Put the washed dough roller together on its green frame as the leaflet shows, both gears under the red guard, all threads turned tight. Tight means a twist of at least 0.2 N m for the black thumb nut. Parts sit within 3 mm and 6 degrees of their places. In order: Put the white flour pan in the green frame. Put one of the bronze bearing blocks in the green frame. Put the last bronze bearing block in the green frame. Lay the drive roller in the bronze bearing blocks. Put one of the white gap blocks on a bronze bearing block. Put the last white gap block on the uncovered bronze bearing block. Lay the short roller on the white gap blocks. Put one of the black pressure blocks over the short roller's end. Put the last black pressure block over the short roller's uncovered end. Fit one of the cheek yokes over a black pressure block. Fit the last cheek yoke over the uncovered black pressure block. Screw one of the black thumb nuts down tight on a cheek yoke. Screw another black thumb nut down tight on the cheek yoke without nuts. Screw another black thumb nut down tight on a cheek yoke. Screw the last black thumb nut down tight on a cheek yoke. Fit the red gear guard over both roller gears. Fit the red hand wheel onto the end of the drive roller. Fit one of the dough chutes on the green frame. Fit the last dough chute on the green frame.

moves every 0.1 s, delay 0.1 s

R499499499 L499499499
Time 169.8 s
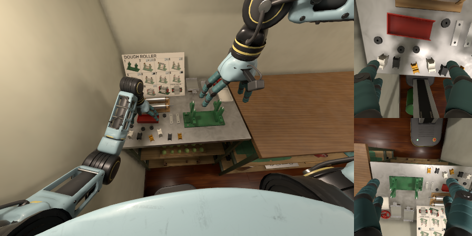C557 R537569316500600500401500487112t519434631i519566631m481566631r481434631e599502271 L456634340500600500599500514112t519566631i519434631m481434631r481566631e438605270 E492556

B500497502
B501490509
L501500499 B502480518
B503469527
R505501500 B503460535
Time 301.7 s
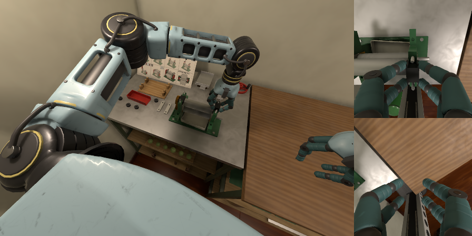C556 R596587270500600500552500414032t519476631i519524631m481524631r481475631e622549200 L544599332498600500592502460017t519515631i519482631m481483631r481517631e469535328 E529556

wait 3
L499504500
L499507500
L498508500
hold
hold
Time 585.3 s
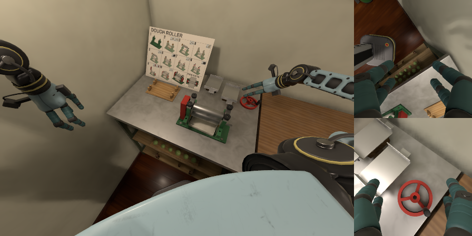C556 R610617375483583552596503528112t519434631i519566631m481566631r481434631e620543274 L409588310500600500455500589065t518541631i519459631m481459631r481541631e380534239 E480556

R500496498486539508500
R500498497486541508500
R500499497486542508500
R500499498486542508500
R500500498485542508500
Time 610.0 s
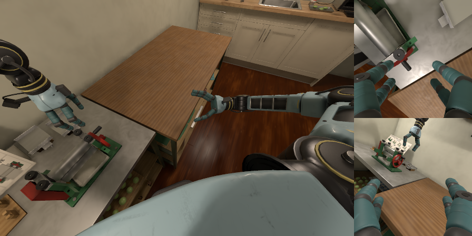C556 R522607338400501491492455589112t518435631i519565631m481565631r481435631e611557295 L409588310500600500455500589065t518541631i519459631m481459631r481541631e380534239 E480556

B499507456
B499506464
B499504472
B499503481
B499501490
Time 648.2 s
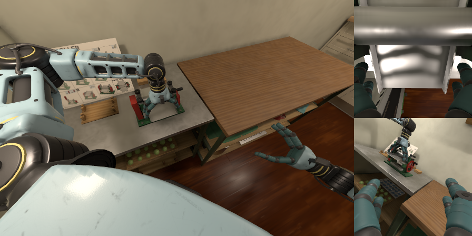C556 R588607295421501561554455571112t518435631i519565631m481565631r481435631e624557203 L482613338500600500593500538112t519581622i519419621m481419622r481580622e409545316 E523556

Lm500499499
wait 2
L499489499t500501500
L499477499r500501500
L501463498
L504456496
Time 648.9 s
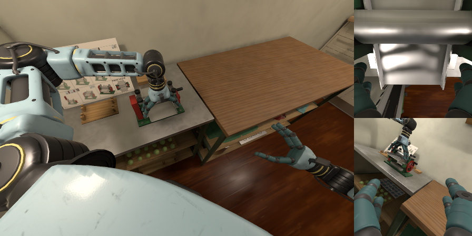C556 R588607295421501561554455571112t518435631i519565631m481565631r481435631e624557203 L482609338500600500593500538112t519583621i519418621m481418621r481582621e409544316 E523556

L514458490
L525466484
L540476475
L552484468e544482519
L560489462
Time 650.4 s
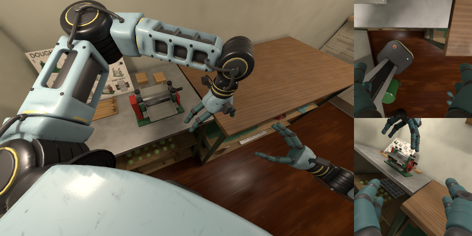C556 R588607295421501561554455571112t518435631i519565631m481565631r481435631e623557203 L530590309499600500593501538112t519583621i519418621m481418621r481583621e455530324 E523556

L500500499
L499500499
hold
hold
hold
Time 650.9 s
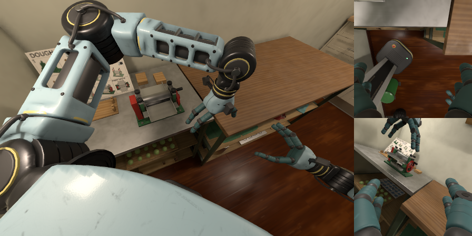C556 R588607295421501561554455571112t518435631i519565631m481565631r481435631e624557203 L531590308500600500593500538112t519583621i519418621m481418621r481583621e456530324 E523556

hold
hold
hold
hold
hold
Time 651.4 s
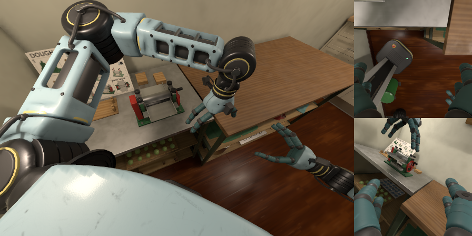C556 R588607295421501561554455571112t518435631i519565631m481565631r481435631e624557203 L531590308500600500593500538112t519583621i519418621m481418621r481583621e456530324 E523556

done
